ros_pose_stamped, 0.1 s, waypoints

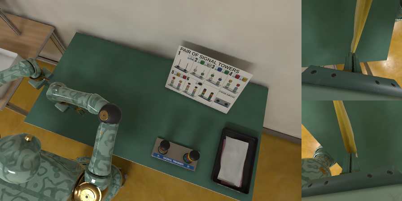R 421 53 984, 1 -1 -100, 94 -33 2, 2. L 491 244 982, -1 0 -100, -94 34 1, 2. Base. Camera 220 -450 2005, 33 11 -94, 31 -95 0
right_pose: {position: {x: 0.4210, y: 0.0528, z: 0.9844}, orientation: {x: 0.816, y: 0.578, z: 0.003, w: 0.009}}
right_gripper: {position: 0.0023}
left_pose: {position: {x: 0.4915, y: 0.2443, z: 0.9817}, orientation: {x: 0.574, y: -0.819, z: -0.001, w: 0.003}}
left_gripper: {position: 0.0023}
base: {forward: 0.0000, left: 0.0000, turn_left: 0.000}

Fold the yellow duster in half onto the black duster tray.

right_pose: {position: {x: 0.4222, y: 0.0601, z: 0.9864}, orientation: {x: 0.831, y: 0.556, z: 0.001, w: 0.009}}
right_gripper: {position: 0.0044}
left_pose: {position: {x: 0.5023, y: 0.2473, z: 0.9838}, orientation: {x: 0.551, y: -0.834, z: -0.003, w: 0.004}}
left_gripper: {position: 0.0029}
base: {forward: -0.0001, left: 0.0001, turn_left: 0.000}
